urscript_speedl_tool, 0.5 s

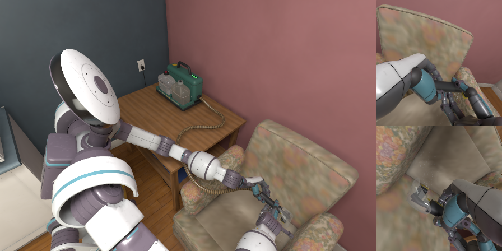R 478 1066 496, 61 17 78, -28 96 1, 31, tips 20 30 153, 29 83 154, 6 80 154. L 436 1046 535, 54 68 -49, -65 -3 -76, 25, tips 20 -32 153, 29 -79 154, 5 -76 155. Base. Camera 1797, 0 68 73, 100 0 0

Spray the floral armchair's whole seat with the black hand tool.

speedl(in_tool([-0.101, 0.012, 0.020, 0.02, -0.03, 0.15]), a=5) # right
rq_move(219) # right
set_thumb([0.000, 0.000, 0.000]) # right
set_index([0.000, 0.000, 0.000]) # right
set_middle([0.000, 0.000, 0.000]) # right
speedl(in_tool([-0.055, -0.015, -0.081, 0.03, -0.15, 0.02]), a=5) # left
rq_move(233) # left
set_thumb([0.000, 0.000, 0.000]) # left
set_index([0.000, 0.000, 0.000]) # left
set_middle([0.000, 0.000, 0.000]) # left
set_base([0.000, 0.000, 0.000])
